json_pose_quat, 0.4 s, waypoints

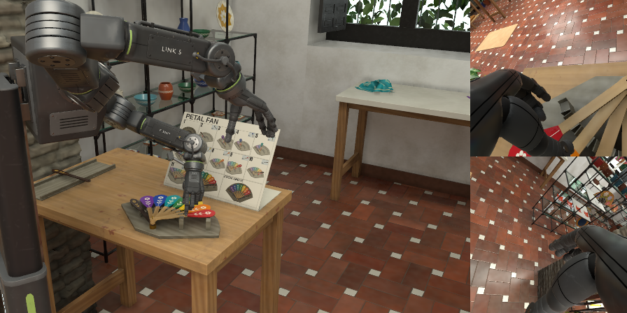R 336 -451 1299, 0 0 -100, 100 0 0, 81, tips 13 -10 103, 18 89 104, 3 90 105, -11 90 102, -24 88 86. L 397 -18 918, -14 13 -98, 35 93 7, 43, tips 14 -7 104, 15 -77 106, 3 -49 93, -8 -34 56, -18 -33 50. Base. Camera -235 -1300 1639, 50 79 -36, 85 -53 2
{"right": {"position": [0.336, -0.451, 1.299], "rotation": [0.001, -0.707, -0.707, 0.000], "gripper": 0.081, "thumb": [0.013, -0.010, 0.103], "index": [0.018, 0.089, 0.104], "middle": [0.003, 0.090, 0.105], "ring": [-0.011, 0.090, 0.102], "little": [-0.024, 0.088, 0.086]}, "left": {"position": [0.397, -0.018, 0.918], "rotation": [0.081, -0.176, -0.980, -0.050], "gripper": 0.043, "thumb": [0.014, -0.007, 0.104], "index": [0.015, -0.077, 0.106], "middle": [0.003, -0.049, 0.093], "ring": [-0.008, -0.034, 0.056], "little": [-0.018, -0.033, 0.050]}, "base": [0.000, 0.000, 0.000]}

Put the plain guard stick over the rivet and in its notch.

{"left": {"position": [0.396, -0.018, 0.918], "gripper": 0.081, "thumb": [0.012, 0.010, 0.103], "index": [0.020, -0.089, 0.105], "middle": [0.005, -0.090, 0.105], "little": [-0.017, -0.033, 0.050]}}
